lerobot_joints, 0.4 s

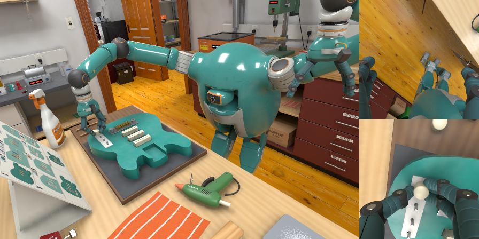R joints 130 78 -112 80 -66 78 20, 569 -371 941, 0 0 -100, -100 -3 0, 11, tips 0 -14 144, 12 14 145, -12 14 145. L joints 85 124 -24 119 -47 110 -23, 286 380 1134, 0 1 -100, 50 -87 0, 126, tips 0 75 145, 12 -74 147, -12 -74 147. Torso joints 405. Base. Camera 959 438 1397, -67 -57 -48, -60 79 -11
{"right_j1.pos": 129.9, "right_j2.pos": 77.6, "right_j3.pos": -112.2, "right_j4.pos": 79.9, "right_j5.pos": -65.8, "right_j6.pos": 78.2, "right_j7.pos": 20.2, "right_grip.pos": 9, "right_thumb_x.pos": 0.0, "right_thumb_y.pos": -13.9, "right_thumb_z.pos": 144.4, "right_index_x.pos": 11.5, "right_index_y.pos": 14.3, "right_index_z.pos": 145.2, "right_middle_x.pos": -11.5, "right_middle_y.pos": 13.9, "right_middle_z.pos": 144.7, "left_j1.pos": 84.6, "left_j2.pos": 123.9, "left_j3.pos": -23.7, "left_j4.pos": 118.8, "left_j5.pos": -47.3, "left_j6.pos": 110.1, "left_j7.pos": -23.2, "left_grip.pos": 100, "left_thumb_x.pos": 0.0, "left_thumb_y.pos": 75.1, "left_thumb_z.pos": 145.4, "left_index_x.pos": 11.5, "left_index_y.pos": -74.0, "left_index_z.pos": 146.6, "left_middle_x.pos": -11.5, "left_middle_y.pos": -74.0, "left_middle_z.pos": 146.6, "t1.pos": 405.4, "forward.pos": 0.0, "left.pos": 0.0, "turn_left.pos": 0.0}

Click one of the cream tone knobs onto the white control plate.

{"right_j1.pos": 130.3, "right_j2.pos": 77.7, "right_j3.pos": -112.0, "right_j4.pos": 79.8, "right_j5.pos": -65.7, "right_j6.pos": 78.8, "right_j7.pos": 20.3, "right_grip.pos": 0, "right_thumb_x.pos": 0.0, "right_thumb_y.pos": 2.9, "right_thumb_z.pos": 136.6, "right_index_x.pos": 11.5, "right_index_y.pos": 1.3, "right_index_z.pos": 140.7, "right_middle_x.pos": -11.5, "right_middle_y.pos": -0.5, "right_middle_z.pos": 139.1, "left_j1.pos": 84.7, "left_j2.pos": 124.1, "left_j3.pos": -23.8, "left_j4.pos": 118.8, "left_j5.pos": -47.2, "left_j6.pos": 110.1, "left_j7.pos": -23.3, "left_grip.pos": 100, "left_thumb_x.pos": 0.0, "left_thumb_y.pos": 75.1, "left_thumb_z.pos": 145.4, "left_index_x.pos": 11.5, "left_index_y.pos": -74.0, "left_index_z.pos": 146.6, "left_middle_x.pos": -11.5, "left_middle_y.pos": -74.0, "left_middle_z.pos": 146.6, "t1.pos": 405.5, "forward.pos": 0.0, "left.pos": 0.1, "turn_left.pos": 0.0}
